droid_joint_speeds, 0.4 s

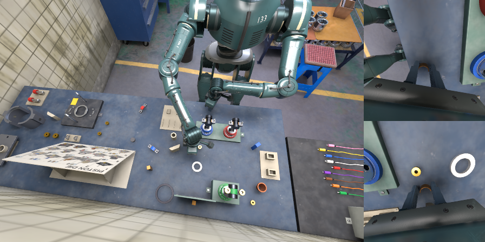R joints 80 19 -99 51 90 -74 -62, 599 -176 843, 0 -1 -100, 100 8 0, 33. L joints 67 0 -92 92 66 -89 159, 339 -87 844, 0 1 -100, 92 -40 0, 27. Torso joints 416. Base. Camera 827 -167 1697, -40 -9 -91, -13 99 -4

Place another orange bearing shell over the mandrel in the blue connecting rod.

[0.05, 0.03, 0.00, 0.08, -0.01, -0.02, 0.07, 0.77, 0.06, 0.00, 0.01, 0.04, 0.05, -0.02, 0.03, 0.78, 0.004, 0.000, 0.000, 0.000]
